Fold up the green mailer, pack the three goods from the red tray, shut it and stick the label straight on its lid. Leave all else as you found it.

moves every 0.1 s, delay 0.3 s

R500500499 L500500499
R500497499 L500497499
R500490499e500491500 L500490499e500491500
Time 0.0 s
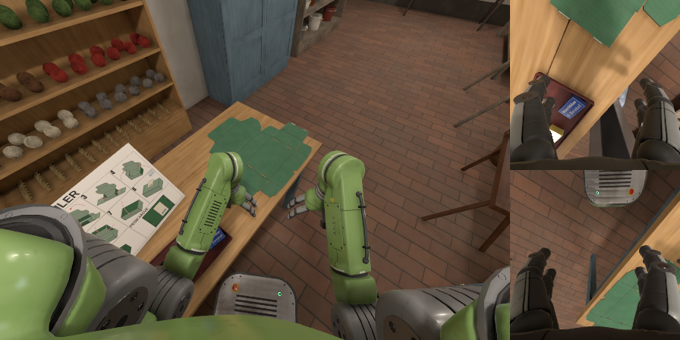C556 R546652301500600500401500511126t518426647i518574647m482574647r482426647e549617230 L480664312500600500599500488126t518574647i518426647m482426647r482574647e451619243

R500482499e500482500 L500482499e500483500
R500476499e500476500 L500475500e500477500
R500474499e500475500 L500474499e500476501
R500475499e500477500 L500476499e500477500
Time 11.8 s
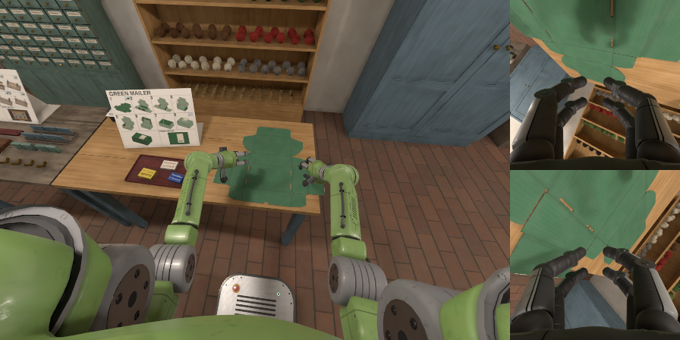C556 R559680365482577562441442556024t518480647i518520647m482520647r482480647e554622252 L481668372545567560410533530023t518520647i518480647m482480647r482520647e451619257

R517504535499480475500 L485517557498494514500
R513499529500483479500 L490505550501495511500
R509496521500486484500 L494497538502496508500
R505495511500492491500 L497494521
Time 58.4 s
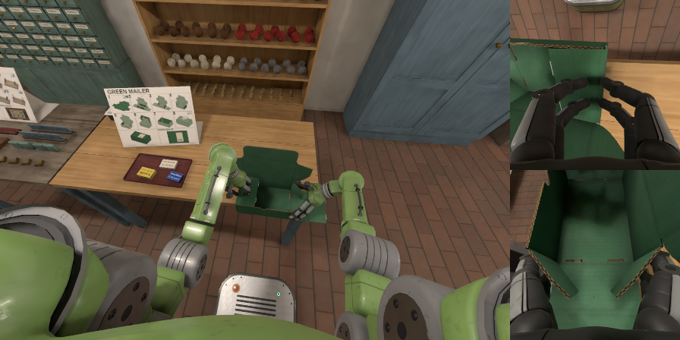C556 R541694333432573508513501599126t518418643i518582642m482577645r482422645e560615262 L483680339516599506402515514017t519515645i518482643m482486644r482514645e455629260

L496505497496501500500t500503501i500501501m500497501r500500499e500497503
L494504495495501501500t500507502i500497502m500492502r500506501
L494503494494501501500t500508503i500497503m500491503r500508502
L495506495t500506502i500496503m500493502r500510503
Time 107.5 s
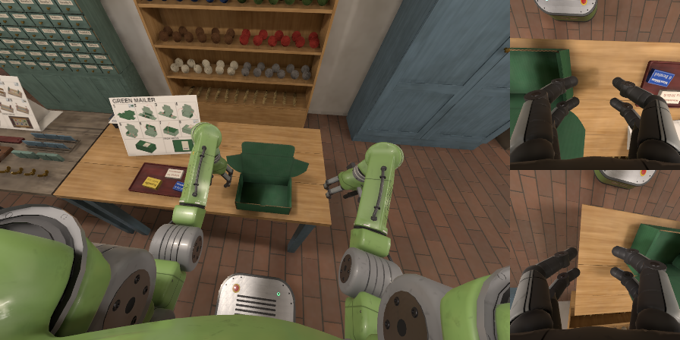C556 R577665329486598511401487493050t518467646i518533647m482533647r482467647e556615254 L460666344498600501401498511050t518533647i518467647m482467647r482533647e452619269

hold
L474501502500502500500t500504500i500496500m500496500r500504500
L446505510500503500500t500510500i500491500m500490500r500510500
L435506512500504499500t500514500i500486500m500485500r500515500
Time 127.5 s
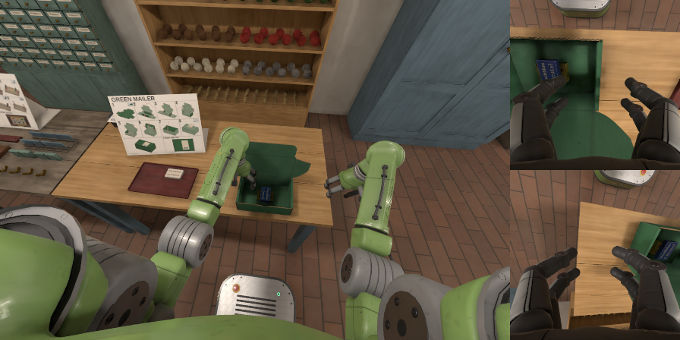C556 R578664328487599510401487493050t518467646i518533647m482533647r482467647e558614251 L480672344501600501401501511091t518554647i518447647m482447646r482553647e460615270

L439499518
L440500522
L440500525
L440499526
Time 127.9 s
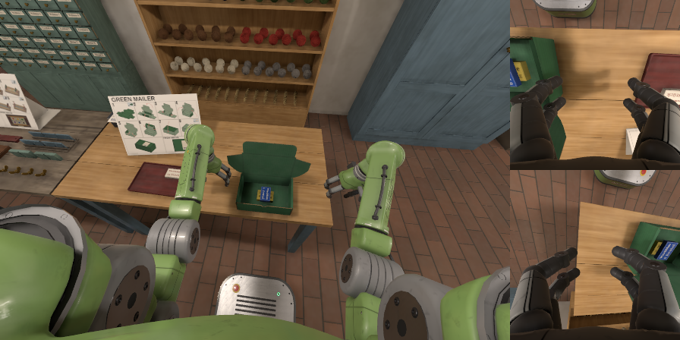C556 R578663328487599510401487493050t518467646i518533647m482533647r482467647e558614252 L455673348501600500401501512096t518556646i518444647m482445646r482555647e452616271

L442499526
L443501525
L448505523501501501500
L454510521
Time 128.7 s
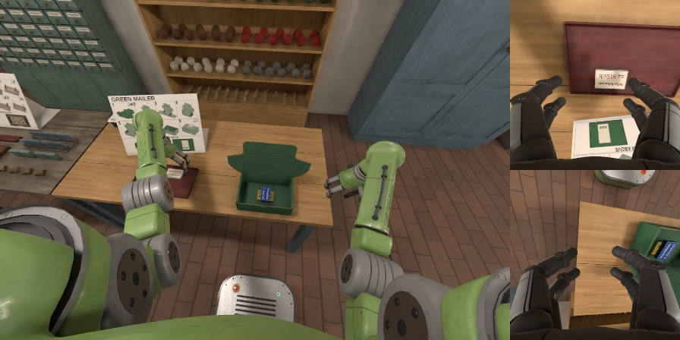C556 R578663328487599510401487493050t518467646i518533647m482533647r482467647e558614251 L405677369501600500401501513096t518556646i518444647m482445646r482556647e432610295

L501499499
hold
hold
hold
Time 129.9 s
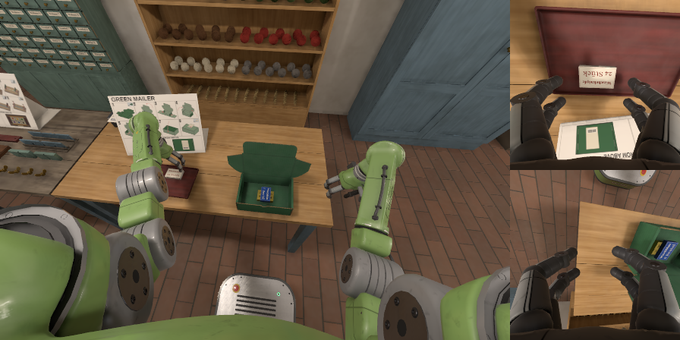C556 R578663328487599510401487493050t518467646i518533647m482533647r482467647e558614251 L399682372500600500401500513096t518556646i518444647m482445646r482556647e427609301

L499526499t500493500i500503500m500503500r500497500
L500521499t500491500i500505500m500505500r500495500
L501516498t500493500i500505500m500506500r500495500
L501509498t500499500i500505500m500506500r500495500
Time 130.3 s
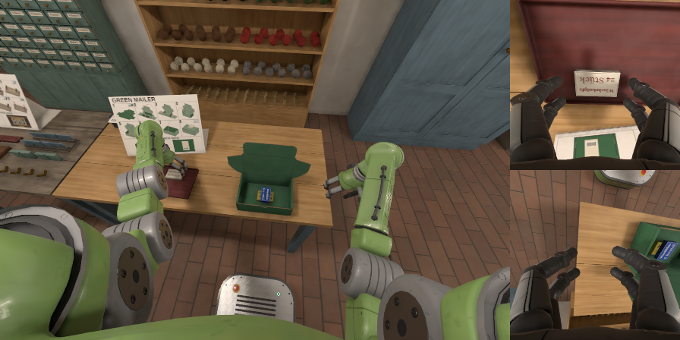C556 R578665328487599510401487493050t518467646i518533647m482533647r482467647e558613251 L398693372500600500401500514096t518556646i518444647m482445646r482555647e426610303

Li500505500m500506500r500495500
Lt500501500i500505500m500506500r500495500
Lt500498500i500505500m500505500r500495500
Lt500497500i500505500m500501500r500499500
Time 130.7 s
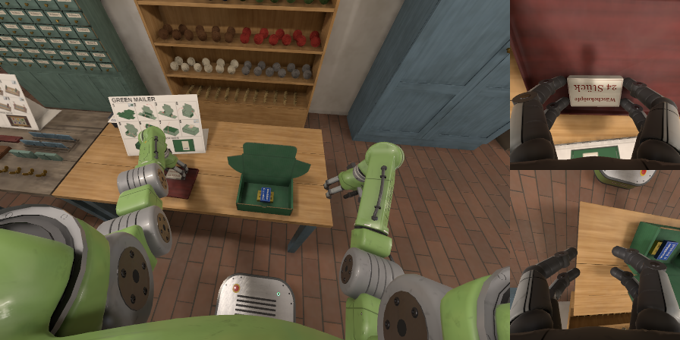C556 R578665328487599510401487493050t518467646i518533647m482533647r482467647e558613251 L398699372500600500401500514083t518549647i518450646m482451646r482550647e426611304

Lt500496500i500501500
Lt500501500i500501500m500502500
Lt500497500i500507500m500508500r500492500
Lt500493500i500513500m500513500r500487500
L500498498t500490500i500516499m500515499r500484499
Li500514499r500484499
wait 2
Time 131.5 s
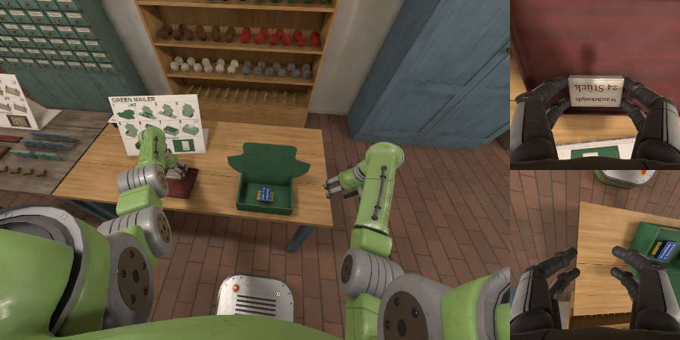C556 R578664328487599510401487493050t518467646i518533647m482533647r482467647e558613251 L398699372500600500401500514076t518547647i518455647m482456647r482547647e426611304

L501484498
L502469498
L505459497
L510455494
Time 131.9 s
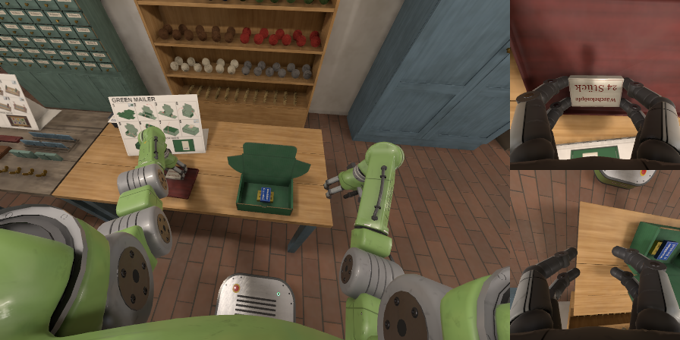C556 R578664328487599510401487493050t518467646i518533647m482533647r482467647e558613251 L398699372500600500401500514074t518546647i518456647m482456647r482547646e426611304

L520459489
L532467485
L544479479e524507476
L553488475e527513472
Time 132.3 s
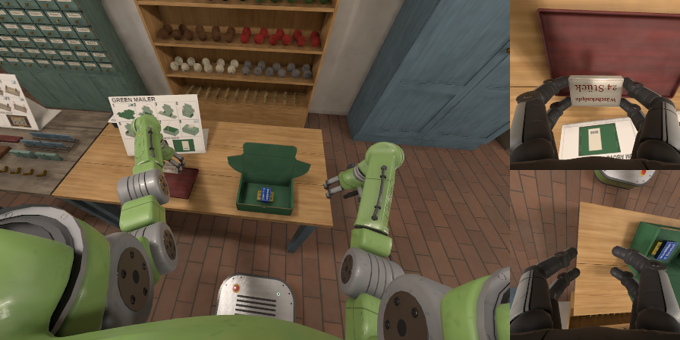C556 R578664328487599510401487493050t518467646i518533647m482533647r482467647e558613251 L401681371500600501401499514074t518546647i518456647m482456647r482547646e429610299

L559495473
L561499472499499500500
L562500471
L561500472499499499500
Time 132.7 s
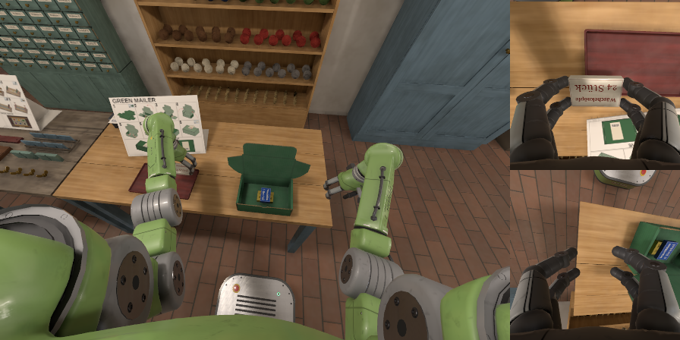C556 R578666328487599510401487493050t518467646i518533647m482533647r482467647e558614251 L421675362499600501401499514074t518546647i518456647m482456647r482547646e438614288

L562500475
L563500478
L565501483
L566501487
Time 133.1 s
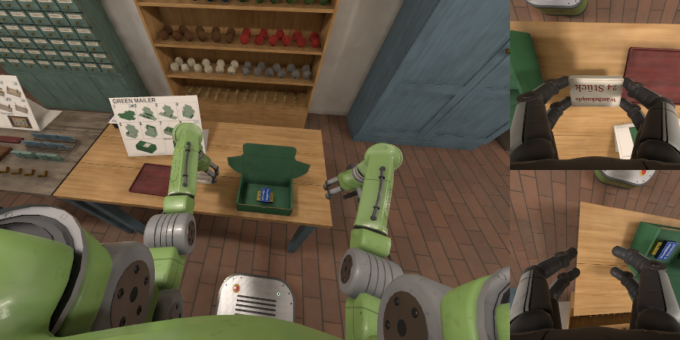C556 R578666328487599510401487493050t518467646i518533647m482533647r482467647e557614251 L444674352499600501401499512074t518546647i518456647m482456647r482547646e449617274

L567500490499499499500
L566500493
L563502494
L559506493
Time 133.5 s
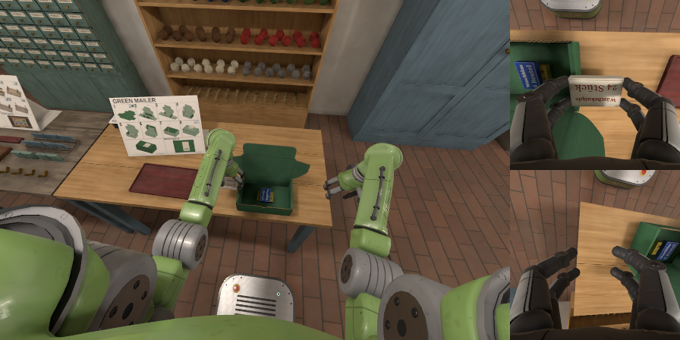C556 R578666328487599510401487493050t518467646i518533647m482533647r482467647e557614251 L475675344499600501401499512074t518546647i518456647m482456647r482547646e456616269

L550513494
L539519495
L526524496
L515527498t500494499i500510499m500510499r500488499
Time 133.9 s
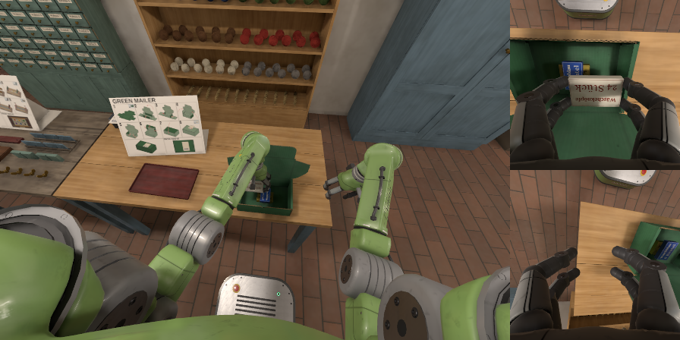C556 R578666328487599510401487493050t518467646i518533647m482533647r482467647e557614251 L501676342499600500401499511074t518546647i518456647m482456647r482546646e465614272

L506526498t500498500i500503500m500503500r500496500
L501521499501500499500t500501500i500499500m500499500r500501500
L500511499t500501500i500499500m500499500r500501500
Lt500502500i500499500m500499500r500502500
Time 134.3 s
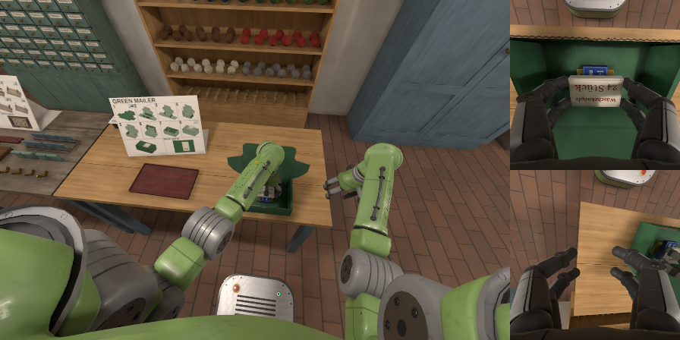C556 R578666328487599510401487493050t518467646i518533647m482533647r482467647e557614251 L511687341499600500401499511075t518546647i518456647m482456647r482547646e471617275

Lt500502500i500498500m500498500r500502500
Lt500504500i500494500m500494500r500504500
Li500495500
Lt500501500r500501500
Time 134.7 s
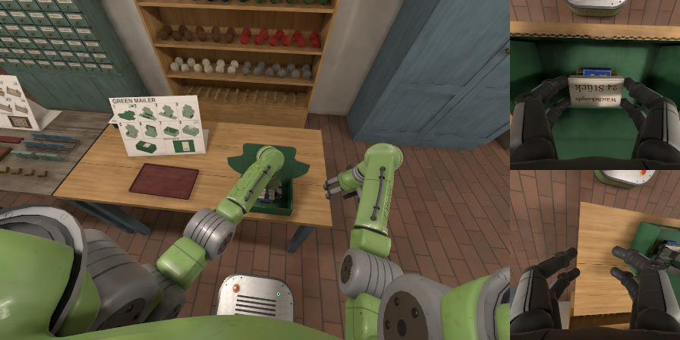C556 R578666328487599510401487493050t518467646i518533647m482533647r482467647e557614251 L511691341500600500401500511079t518548647i518454647m482454647r482549646e471619275

hold
hold
L498500499
hold
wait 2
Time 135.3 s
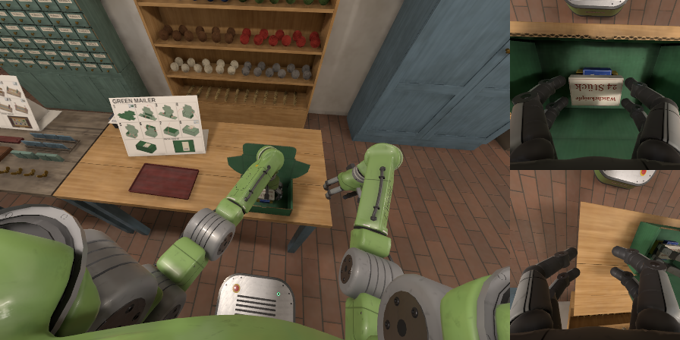C556 R578666328487599510401487493050t518467646i518533647m482533647r482467647e557614251 L511691341500600500401500511087t518551647i518449647m482449647r482552646e471619275

R492499498501487499500t500505500i500494500m500494500r500506500 L497482499500502500500
R485498497503474499500t500511500i500489500m500489500r500511500 L494466499500504500500t500496500i500502500m500503500r500497500
R483498496504469499500t500511500i500488500m500488500r500512500 L487465498501510499500t500490500i500508500m500509500r500491500
R483498496504469499500t500502500i500496499m500496499r500504499 L480474497501517498500t500488500i500512500m500512500r500488500
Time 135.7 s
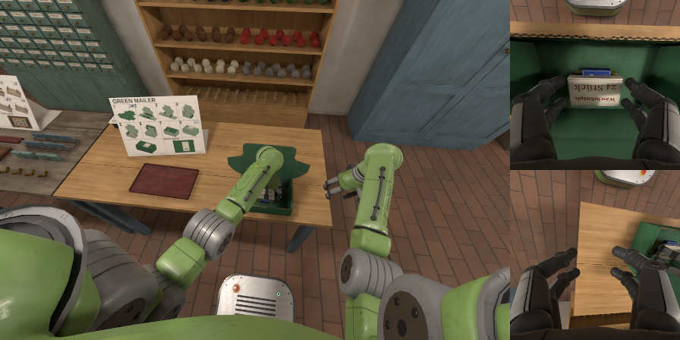C556 R578666328487599510401487493050t518467646i518533647m482533647r482467647e557614251 L511692341500600500401500511087t518551647i518449647m482449647r482552646e471619275

R482498496503469499500t500509497i500486495m500485495r500515495 L473481496502523498500i500512500m500512500r500488500
R482499496503469499500t500504500i500497500m500497500r500503500 L469486496502528497500i500512500m500512500r500488500
R483499497503470499500t500507499i500490498m500490498r500510498 L466489496502530497500t500496500i500512500m500512500r500488500
R483498497503470499500t500498501i500504502m500504502r500497502 L466490496502531498500t500491500i500512500m500512500r500488500
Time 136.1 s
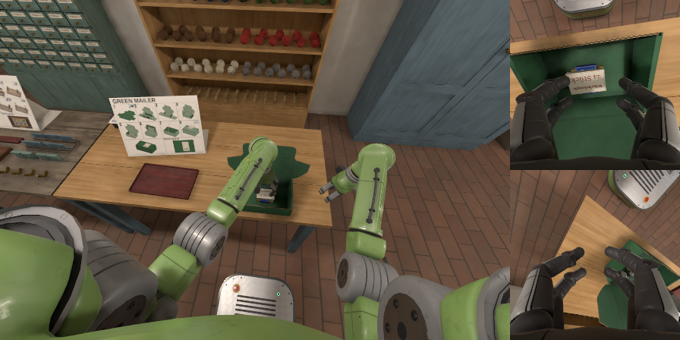C556 R571665327484598508416491447030t518477646i518522646m482521646r482478646e556616250 L505678340502600502405502531067t518541647i518457647m482458647r482542646e467616272

R483499496503470499500t500503499i500495499m500495499r500505499 L466490495502531498500t500488500i500512500m500512500r500488500
R483499496503470500500t500498501i500504502m500505502r500495502 L466490495502531497500t500488500i500511500m500511500r500489500
R486499497503473500500 L466490495502531497500t500489500i500505500m500505500r500495500
R488498498503478499500 L467490495502531498500t500495500i500504500m500504500r500496500
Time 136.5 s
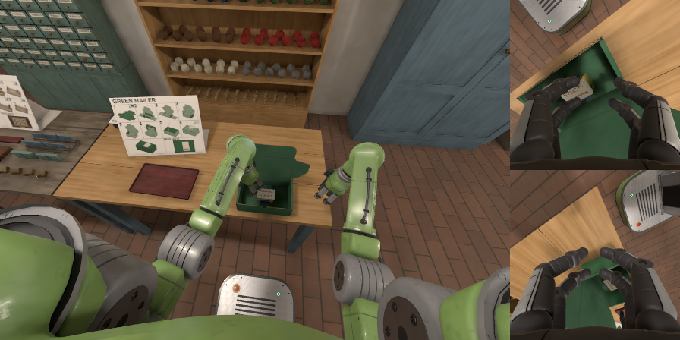C556 R563665326483598505448495415018t518482645i518516645m482515645r482485645e554617249 L491673339508600503428503569045t518533647i518472647m482472647r482528647e460618265

R492499498502485499500 L466491495502530498500
R495499498501491500500i500501500 L466491495502530498500t500496499i500509498m500508498r500492498e492505499
R498499498500496500500 L467490496502531497500t500498500i500501500m500501500r500499500
L469490496502529497500
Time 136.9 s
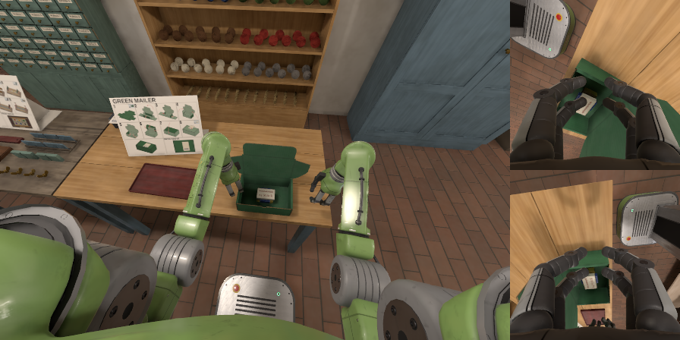C556 R558665325483598503483500401021t518481646i518518646m482518647r482481647e553619249 L476669337514599502467503594026t518521647i518479647m482480647r482520647e455619261

R500499499500500500500 L481493497502518499500m500497501
hold
L500500499
hold
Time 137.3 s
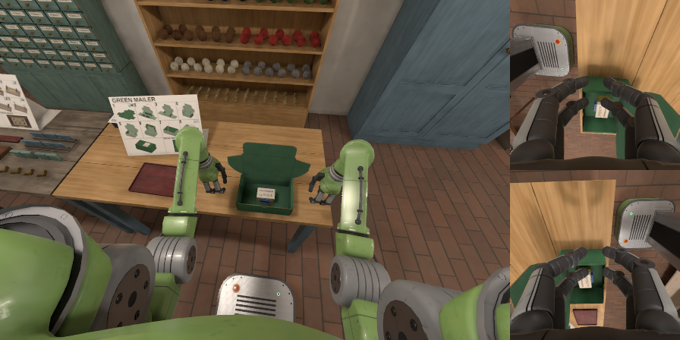C556 R557664324483598502489500401022t518481646i518519646m482519647r482481647e553618249 L464664335518598499506500600021t518519647i518482646m482483646r482517646e451619261

hold
hold
R499499499
R499498498
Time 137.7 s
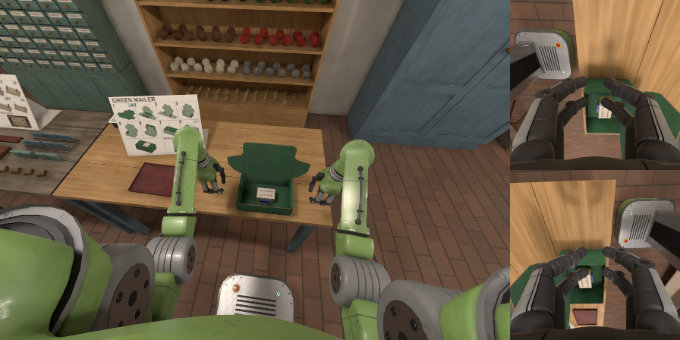C556 R557664324483598502489500401022t518481646i518519646m482519647r482481647e553618249 L462664335518598498511500599022t518519647i518481647m482481647r482518646e451619261

L501499499
R499499498
hold
hold
R500498499 L500499499
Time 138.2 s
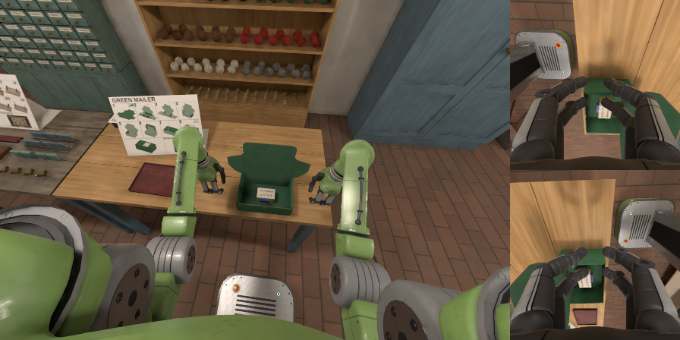C556 R557663324483598502489500401022t518481646i518519646m482519647r482481647e553618249 L462664335517598498511500599022t518519647i518481647m482481647r482518646e451619261

R500493499 L500493499
R500488499e500500503 L499487499e499489501
R500491499e500501503 L499490499e499490501
R500495499e500497502 L500496499e500493501
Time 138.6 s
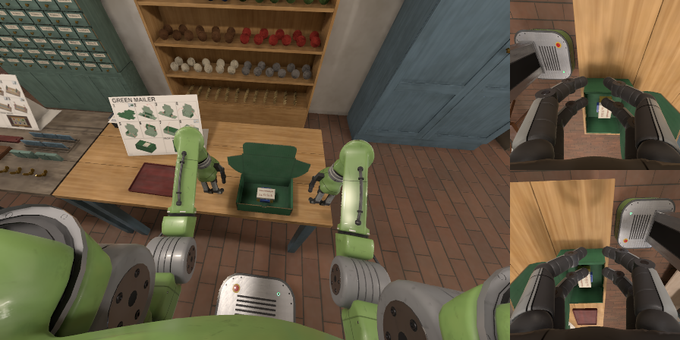C556 R556663324483598502489500401022t518481646i518519646m482519647r482481647e553618249 L462664335517598498511500599022t518519647i518481647m482481647r482518646e451619261

R500494499e500495501 L500495499e500495501
Re500496501 L500494499e499496501
R500497499e500497500 L500496499e499498501
R500497499e500497500 L500497499e499498501
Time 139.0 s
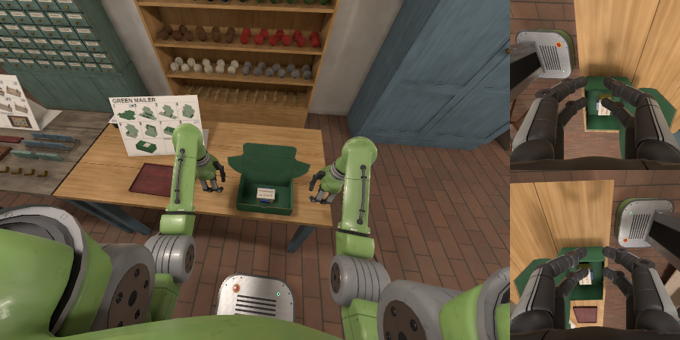C556 R556661324483598502489500401022t518481646i518519646m482519647r482481647e553618250 L462661335517598498511500599022t518519647i518481647m482481647r482518646e451617261

R500496499e500497500 L500497499e499498501
R500497499e500498500 L500497499e499497501
R500497499e500498500 L500497499e499497501
R500497499e500497501 L500497499e499497501
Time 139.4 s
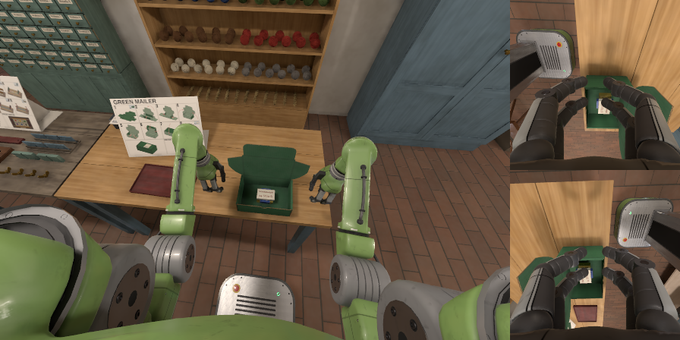C556 R556660324483598502489500401022t518481646i518519646m482519647r482481647e553618250 L462661335517598498511500599022t518519647i518481647m482481647r482518646e451617261

R500497499e500497500 L500497499e499497501
R500497499e500497500 L500497499e499497501
R500496499e500496500 L500497498e500495500
R500494499e500496500 L500494499e499495501
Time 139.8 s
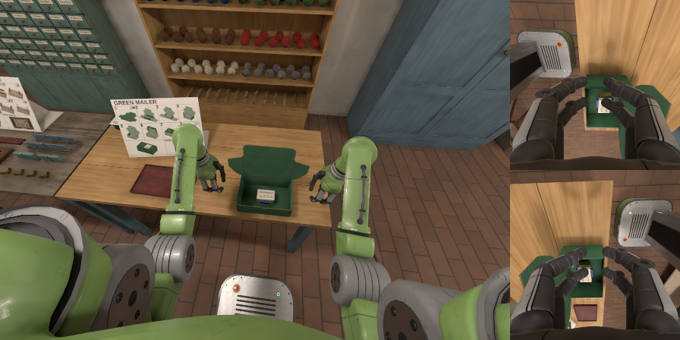C556 R556660324483598502489500401022t518481646i518519646m482519647r482481647e553618250 L462661335517598498511500599022t518519647i518481647m482481647r482518646e451616261

R500495499e500497501 L500494499e499497501
R499496499e500498501 L500496499e499498501
Re500498500 Le499498501
R500498499e500498500 L500498499e499498501
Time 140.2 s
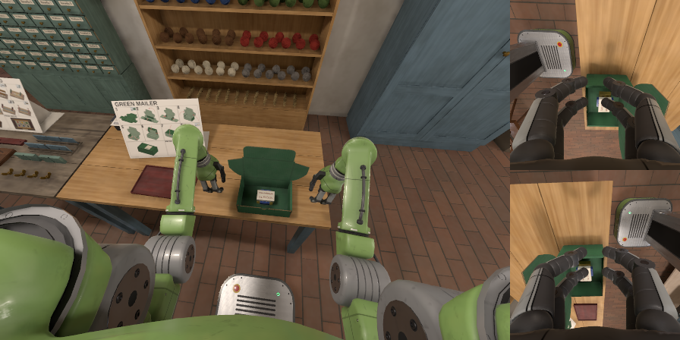C556 R557661324483598502489500401022t518481646i518519646m482519647r482481647e553618250 L462661335517598498511500599022t518519647i518481647m482481647r482518646e451617261

R500498499e500498500 L500497499e499498501
R500497499e500498500 L500497499e499498501
R500497499e500498500 L500497499e499498501
R500497499e500498500 L500497499e499498501
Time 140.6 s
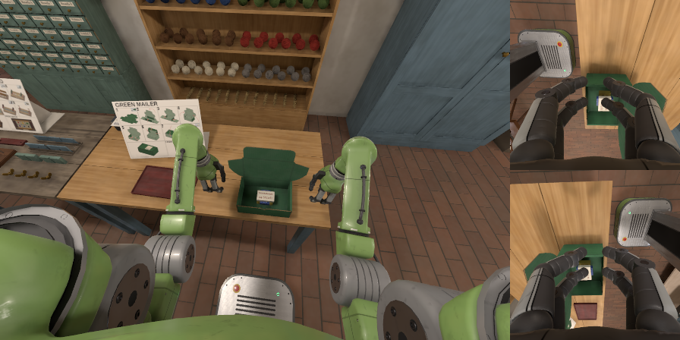C556 R556660324483598502489500401022t518481646i518519646m482519647r482481647e553618250 L462661335517598498511500599022t518519647i518481647m482481647r482518646e451617261

Re500498500 Le499498501
R500498499e500498500 L499498499e499498501
R500497499e500498500 L499498499e499498501
R500497499e500498500 L500497499e499498501
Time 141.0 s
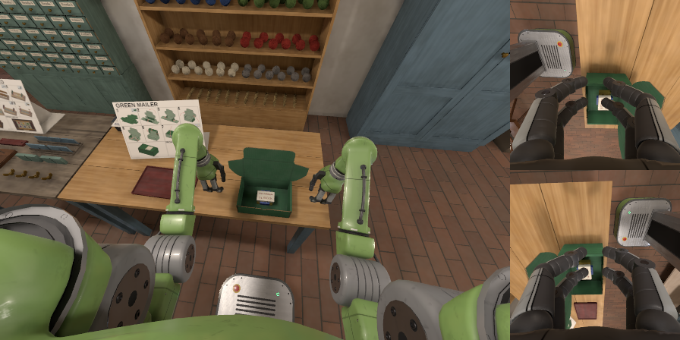C556 R556660324483598502489500401022t518481646i518519646m482519647r482481647e553618250 L462661335517598498511500599022t518519647i518481647m482481647r482518646e451616261

R500497499e500498500 L500497498e500498501
R500497499e500498500 L500497499e499498501
Re500498500 L500497499e499498501
R500498499e500498500 Le499498501
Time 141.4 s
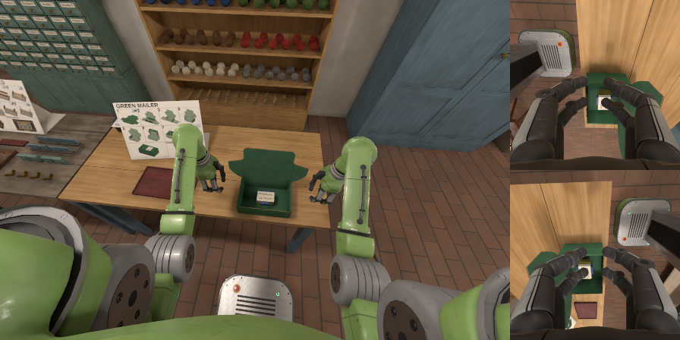C556 R556660324483598502489500401022t518481646i518519646m482519647r482481647e553618250 L462661335517598498511500599022t518519647i518481647m482481647r482518646e451617261

R500497499e500496500 L500498499
R500496499e500497500 L500496499e499496501
R500496499e500498501 L500495499e499496501
R500497499e500497500 Le500496501
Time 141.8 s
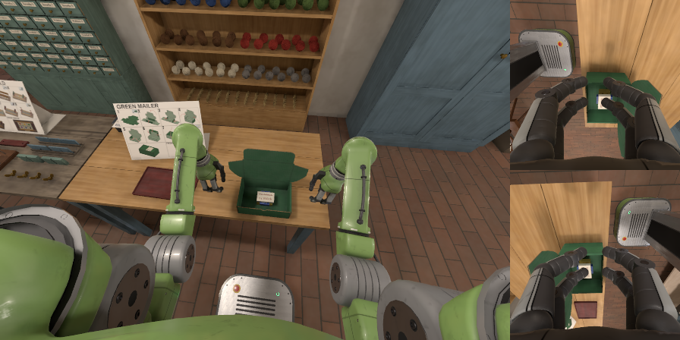C556 R556661324483598502489500401022t518481646i518519646m482519647r482481647e553618250 L462661335517598498511500599022t518519647i518481647m482481647r482518646e451617261

R500495499e500496500 L500496499e499496501
R500495499e500497500 L500495499e499497501
Re500497500 Le500497501
hold
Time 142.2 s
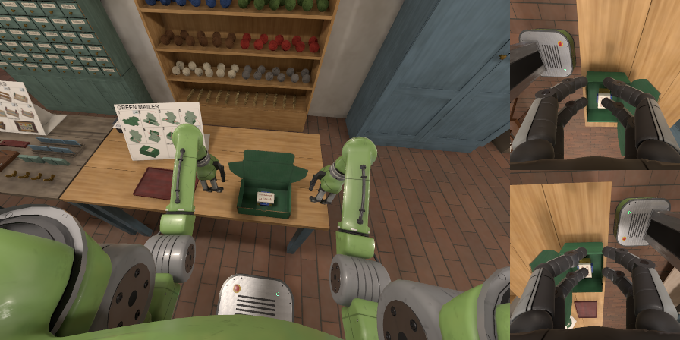C556 R556661324483598502489500401022t518481646i518519646m482519647r482481647e553618250 L462661335517598498511500599022t518519647i518481647m482481647r482518646e451616261

hold
hold
hold
R510499525 L495498526499501500500
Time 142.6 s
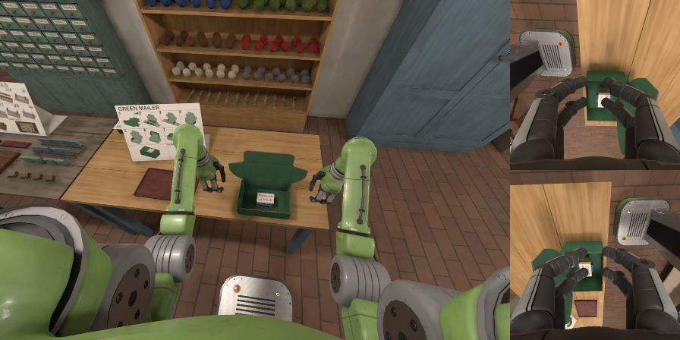C556 R556661324483598502489500401022t518481646i518519646m482519647r482481647e553618250 L462661335517598498511500599022t518519647i518481647m482481647r482518646e451617261

R519498550500499500500 L492497553
R520497561 L493497564499501500500
R514499557500500500500 L498499558500501500500
R501501542500500500500 L507501541501501500500
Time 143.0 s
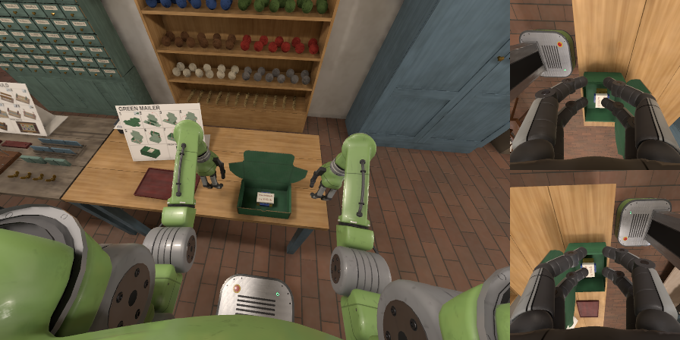C556 R559661332483598502489500401022t518481646i518519646m482519647r482481647e554618256 L461661344518598497512500599022t518519647i518481647m482481647r482518646e451616267

R488504526 L517503522
R478509511 L524508505
R473513502t500502500i500498500m500497500r500503500 L527513496t500497500i500503500m500503500r500497500
R472518500t500504500i500495500m500495500r500505500 L528519495t500495500i500505500m500505500r500495500
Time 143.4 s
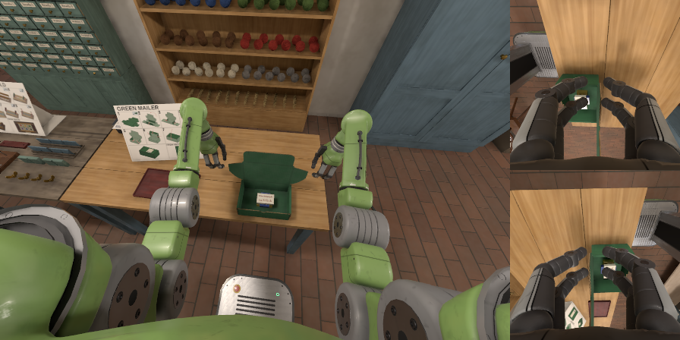C557 R562662351482598499490497401022t518481646i518519646m482519647r482481647e559612274 L462662362518598495513503599022t518519647i518481647m482481647r482518646e450611286

R476521502t500504500m500495500r500506500 L525521497t500495500i500505500m500505500
R486514503t500504500i500495500m500495500r500506500 L514514499t500495500i500506500m500505500r500495500
R495504502t500504500i500495500m500495500r500506500 L504504500500500500500t500495500i500506500m500505500r500495500
Rt500504500i500495500m500495500r500506500 L501499499t500495500i500506500m500505500r500495500
